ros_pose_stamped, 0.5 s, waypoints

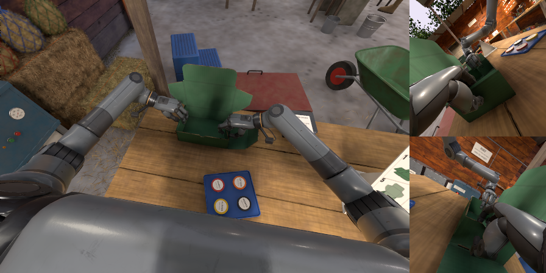R 492 -23 46, -10 44 -89, 16 89 42, 12, tips 17 26 108, 26 66 109, 6 45 70, -13 42 62. L 528 183 55, -1 -43 -90, 1 90 -43, 4, tips 17 -39 122, 25 -59 124, 6 -60 124, -14 -43 56. Base. Head 9 59. Camera 117 10 635, 51 8 -86, 15 -99 0
right_pose: {position: {x: 0.4919, y: -0.0234, z: 0.0465}, orientation: {x: -0.065, y: -0.971, z: -0.222, w: 0.066}}
right_gripper: {position: 0.0123}
right_thumb: {thumb_x: 0.0169, thumb_y: 0.0264, thumb_z: 0.1076}
right_index: {index_x: 0.0257, index_y: 0.0658, index_z: 0.1094}
right_middle: {middle_x: 0.0056, middle_y: 0.0445, middle_z: 0.0703}
right_ring: {ring_x: -0.0133, ring_y: 0.0416, ring_z: 0.0618}
left_pose: {position: {x: 0.5284, y: 0.1828, z: 0.0553}, orientation: {x: -0.007, y: -0.975, z: 0.222, w: 0.004}}
left_gripper: {position: 0.0041}
left_thumb: {thumb_x: 0.0172, thumb_y: -0.0386, thumb_z: 0.1219}
left_index: {index_x: 0.0246, index_y: -0.0588, index_z: 0.1242}
left_middle: {middle_x: 0.0056, middle_y: -0.0596, middle_z: 0.1240}
left_ring: {ring_x: -0.0135, ring_y: -0.0426, ring_z: 0.0563}
base: {forward: 0.0000, left: 0.0000, turn_left: 0.000}
head: {pan: 0.153, tilt: 1.030}

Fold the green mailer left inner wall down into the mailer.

right_pose: {position: {x: 0.4904, y: -0.0143, z: 0.0980}, orientation: {x: -0.064, y: -0.973, z: -0.215, w: 0.055}}
right_gripper: {position: 0.0212}
right_thumb: {thumb_x: 0.0168, thumb_y: 0.0192, thumb_z: 0.1074}
right_index: {index_x: 0.0260, index_y: 0.0738, index_z: 0.1091}
right_middle: {middle_x: 0.0056, middle_y: 0.0435, middle_z: 0.0753}
right_ring: {ring_x: -0.0133, ring_y: 0.0406, ring_z: 0.0668}
left_pose: {position: {x: 0.5285, y: 0.1825, z: 0.0552}, orientation: {x: -0.007, y: -0.974, z: 0.225, w: 0.004}}
left_gripper: {position: 0.0005}
left_thumb: {thumb_x: 0.0214, thumb_y: -0.0656, thumb_z: 0.1087}
left_index: {index_x: 0.0236, index_y: -0.0427, index_z: 0.1176}
left_middle: {middle_x: 0.0056, middle_y: -0.0457, middle_z: 0.1169}
left_ring: {ring_x: -0.0135, ring_y: -0.0427, ring_z: 0.0562}
